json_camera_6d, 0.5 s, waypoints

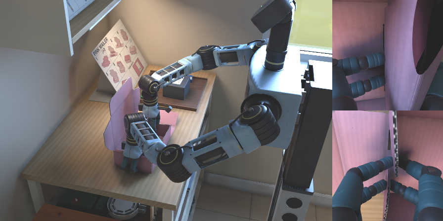R -60 79 1676, 4 83 56, -25 55 -80, 0, tips 18 3 125, 19 16 131, -19 7 117, -19 -7 118. L -130 237 1520, -7 88 47, -31 42 -85, 7, tips 19 13 106, 19 -10 105, -19 -10 105, -19 12 105. Base. Camera 1062, 1 -82 -58
{"right": {"position": [-0.060, 0.079, 1.676], "rotation": [0.969, 0.105, -0.225, -0.245, 0.548, -0.800], "gripper": 0.000, "thumb": [0.018, 0.003, 0.125], "index": [0.019, 0.016, 0.131], "middle": [-0.019, 0.007, 0.117], "ring": [-0.019, -0.007, 0.118]}, "left": {"position": [-0.130, 0.237, 1.520], "rotation": [0.948, 0.202, -0.245, -0.311, 0.425, -0.850], "gripper": 0.007, "thumb": [0.019, 0.013, 0.106], "index": [0.019, -0.010, 0.105], "middle": [-0.019, -0.010, 0.105], "ring": [-0.019, 0.012, 0.105]}, "base": [0.000, 0.000, 0.000]}

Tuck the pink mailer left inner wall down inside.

{"right": {"position": [-0.061, 0.080, 1.676], "rotation": [0.969, 0.102, -0.226, -0.244, 0.553, -0.797], "gripper": 0.000, "thumb": [0.019, 0.016, 0.115], "index": [0.019, 0.000, 0.125], "middle": [-0.019, -0.003, 0.112], "ring": [-0.019, 0.003, 0.111]}, "left": {"position": [-0.131, 0.237, 1.520], "rotation": [0.948, 0.203, -0.246, -0.311, 0.419, -0.853], "gripper": 0.009, "thumb": [0.019, 0.013, 0.107], "index": [0.019, -0.012, 0.107], "middle": [-0.019, -0.012, 0.106], "ring": [-0.019, 0.012, 0.106]}, "base": [0.000, 0.000, 0.000]}
